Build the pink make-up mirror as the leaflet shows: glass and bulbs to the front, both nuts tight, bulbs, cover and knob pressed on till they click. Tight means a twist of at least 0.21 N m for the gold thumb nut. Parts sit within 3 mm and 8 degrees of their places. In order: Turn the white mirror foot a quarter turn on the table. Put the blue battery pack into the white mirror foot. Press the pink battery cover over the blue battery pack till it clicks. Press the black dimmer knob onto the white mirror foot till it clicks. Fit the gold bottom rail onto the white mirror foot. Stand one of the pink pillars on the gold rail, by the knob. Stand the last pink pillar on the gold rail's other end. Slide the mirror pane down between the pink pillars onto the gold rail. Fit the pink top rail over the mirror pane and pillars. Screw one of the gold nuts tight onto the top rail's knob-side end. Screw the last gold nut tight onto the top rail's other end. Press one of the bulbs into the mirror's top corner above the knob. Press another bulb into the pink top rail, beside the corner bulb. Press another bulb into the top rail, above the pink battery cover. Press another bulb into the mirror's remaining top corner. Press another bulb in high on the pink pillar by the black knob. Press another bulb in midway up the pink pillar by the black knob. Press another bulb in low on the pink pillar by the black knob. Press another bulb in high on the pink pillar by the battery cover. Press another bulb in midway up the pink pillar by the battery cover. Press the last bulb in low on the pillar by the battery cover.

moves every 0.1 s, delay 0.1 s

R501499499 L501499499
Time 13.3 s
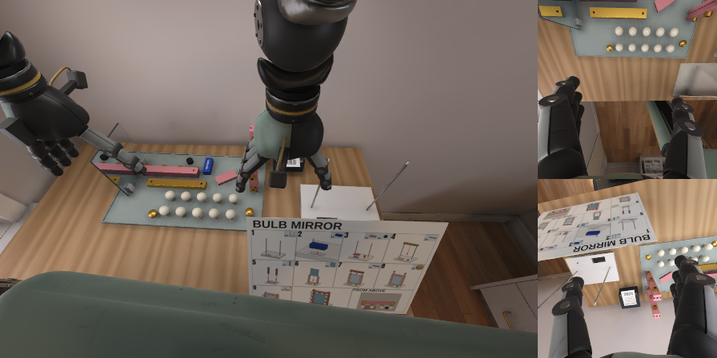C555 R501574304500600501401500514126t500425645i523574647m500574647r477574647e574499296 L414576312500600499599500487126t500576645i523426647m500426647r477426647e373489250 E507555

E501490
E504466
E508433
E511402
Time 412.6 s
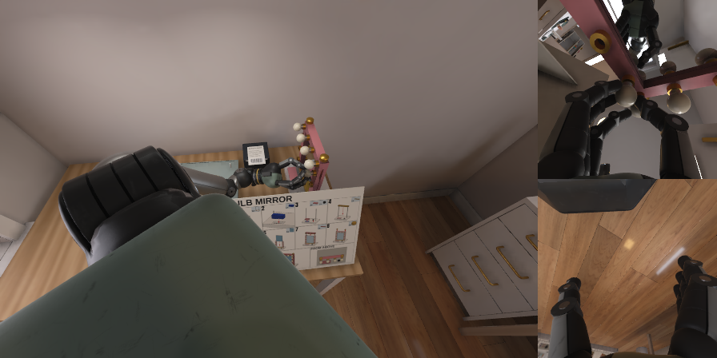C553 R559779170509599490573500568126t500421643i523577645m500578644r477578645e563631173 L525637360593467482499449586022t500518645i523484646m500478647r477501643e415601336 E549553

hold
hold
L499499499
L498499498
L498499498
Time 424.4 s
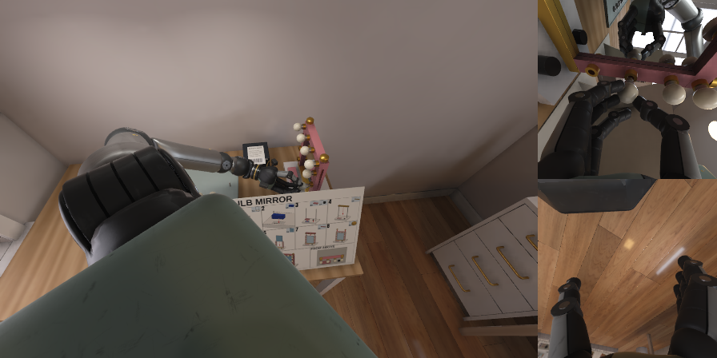C553 R560779170509599490573500568126t500421643i523577645m500578644r477578645e563631173 L522655358593511465512401500017t500517643i523487646m500482646r477501643e411588342 E549553

hold
Lt500489497i500511496m500511496r500501500
hold
L504498499
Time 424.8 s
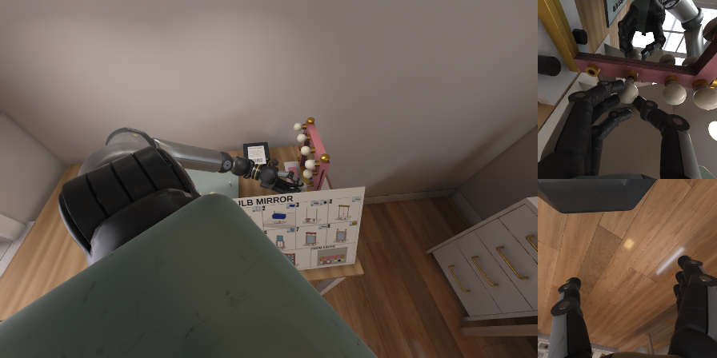C553 R560779170509599490573500568126t500421643i523577645m500578644r477578645e563632173 L522655358593511465512401500017t500517643i523487646m500482646r477501643e412589342 E549553

L498498498
L492499497
L492499497
hold
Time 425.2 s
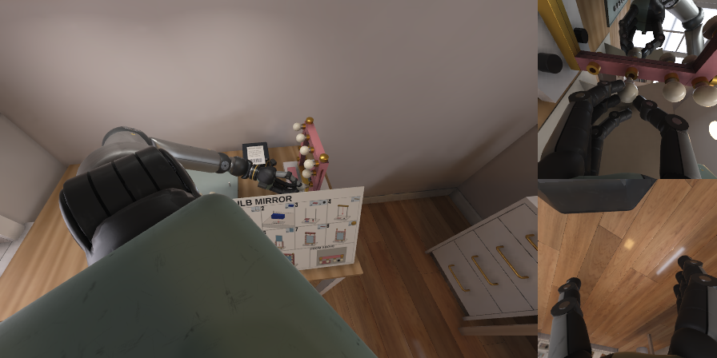C553 R559779170509599490573500568126t500421643i523577645m500578644r477578645e563631173 L520655357593511465512401500017t500517644i523487646m500483646r477502643e410588342 E549553

hold
Lt500488495i500512495m500511496r500501500
hold
hold
L505499499500500499500
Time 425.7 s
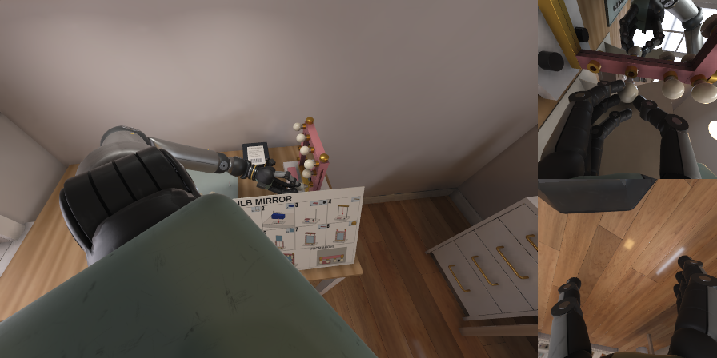C553 R559779170509599490573500568126t500421643i523577645m500578644r477578645e563631173 L519655357593511465512401500016t500517644i523487646m500483646r477502643e409587342 E549553

L509499500500500498500
L509499500500500498500
L506499501
hold
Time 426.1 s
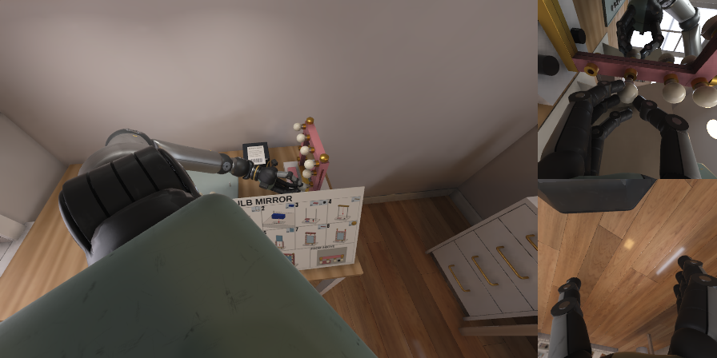C553 R559779170509599490573500568126t500421643i523577645m500578644r477578645e563631173 L522655358593509465510400500016t500517644i523487646m500482646r477503643e411589342 E549553

L505498500
hold
hold
L498498498
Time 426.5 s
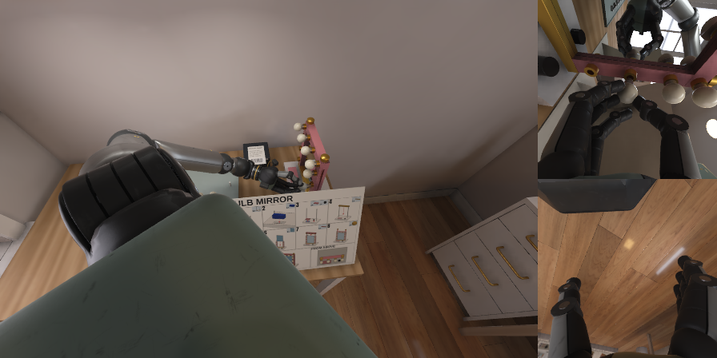C553 R560779170509599490573500568126t500421643i523577645m500578644r477578645e563632173 L522655358593509465510400500016t500516644i523487646m500482646r477503643e412590342 E549553

L492498497
L492499498
hold
hold
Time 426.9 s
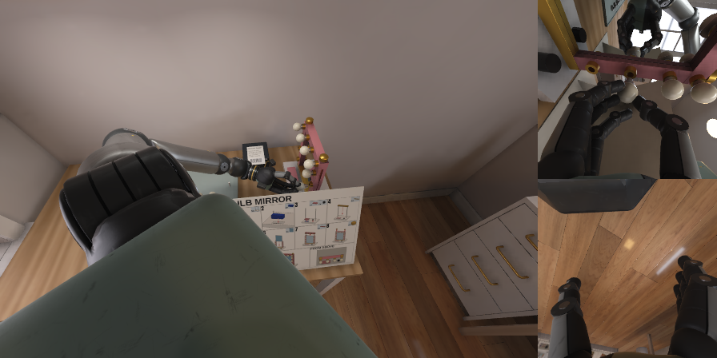C553 R559779170509599490573500568126t500421643i523577645m500578644r477578645e563631173 L519655358593509465509400500016t500517644i523487646m500482646r477503643e410588341 E549553

hold
hold
hold
L505499499500498500500
L509498499500496501500
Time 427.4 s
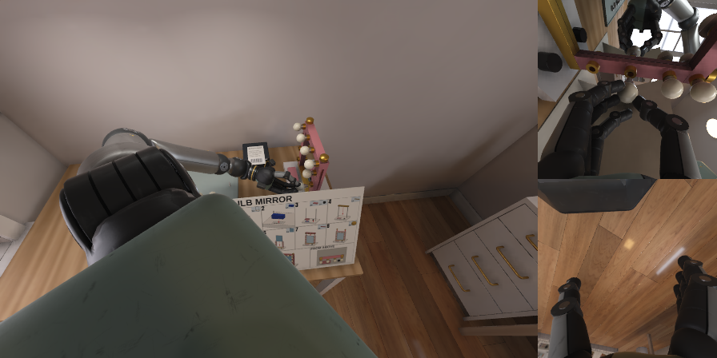C553 R559779170509599490573500568126t500421643i523577645m500578644r477578645e563631173 L519655358593509465509400500016t500517644i523487646m500482646r477503643e410588341 E549553

L509498499
L507498500
L506498500
hold
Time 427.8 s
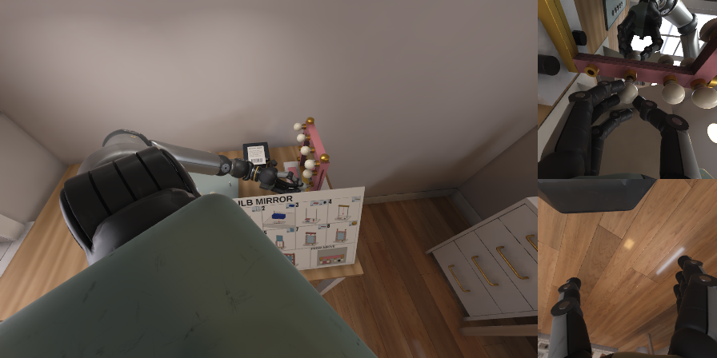C553 R560779170509599490573500568126t500421643i523577645m500578644r477578645e563631173 L522655358594510468511401501016t500516644i523487646m500482646r477503643e410589341 E549553

Lt500490497i500513495m500512496
hold
L504498499
L498498498
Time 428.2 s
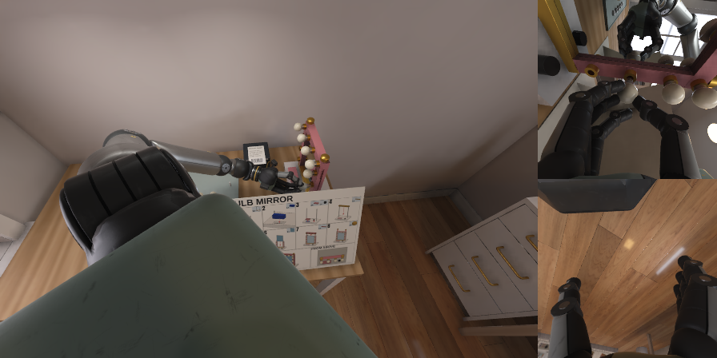C553 R560779170509599490573500568126t500421643i523577645m500578644r477578645e563632173 L522655358594510468511401501016t500516644i523487646m500482646r477503643e410589341 E549553

L493499497
L493499498t500488496
hold
hold
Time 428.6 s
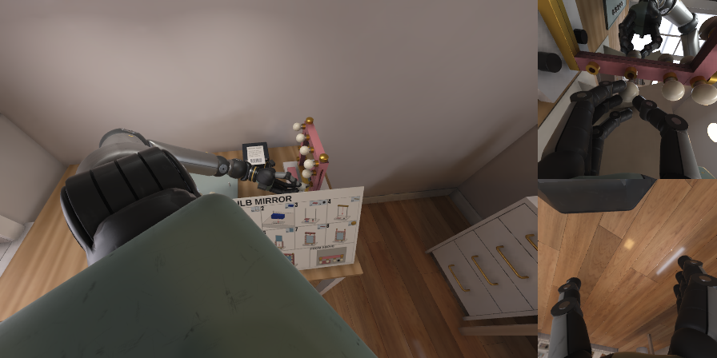C553 R559779170509599490573500568126t500421643i523577645m500578644r477578645e563631173 L520655357594510468510401501013t500516644i523489646m500485645r477503643e408588341 E549553

hold
L504500499
L508501499
L508501500
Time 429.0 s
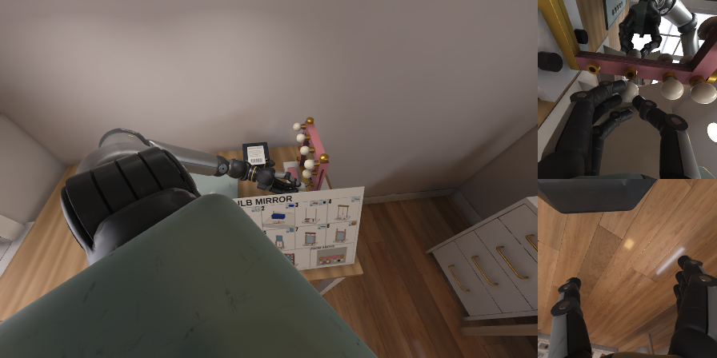C553 R559779170509599490573500568126t500421643i523577645m500578644r477578645e563631173 L520655357594510468510401501013t500516644i523489646m500485645r477503643e409588341 E549553

L507499500
hold
L506498499
hold
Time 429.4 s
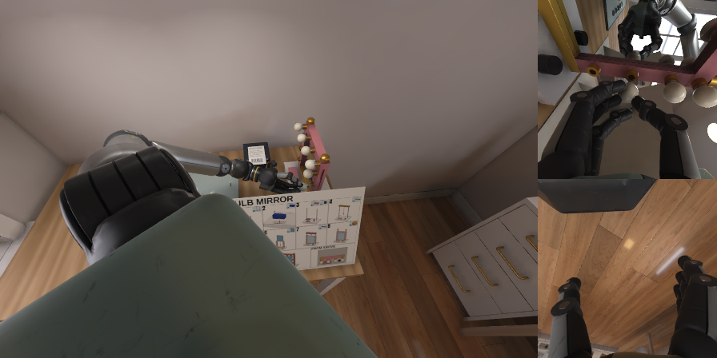C553 R560779170509599490573500568126t500421643i523577645m500578644r477578645e564632173 L522656358594510468510401501013t500515643i523489646m500484646r477503643e411589341 E549553

hold
L499497498
L493497497
L493498497
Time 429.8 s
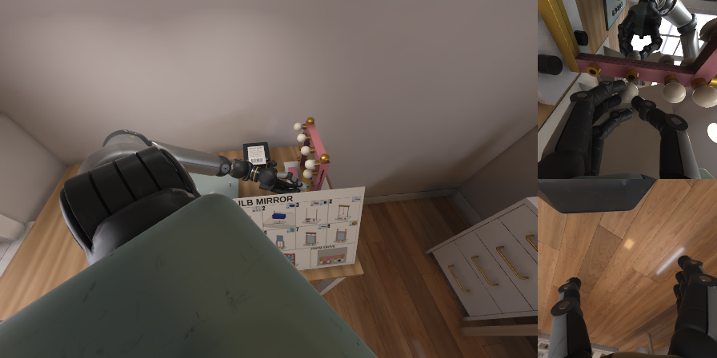C553 R560779170509599490573500568126t500421643i523577645m500578644r477578645e563632173 L521655358594510468510401501013t500515643i523489647m500484646r477503643e410589341 E549553

hold
hold
hold
hold
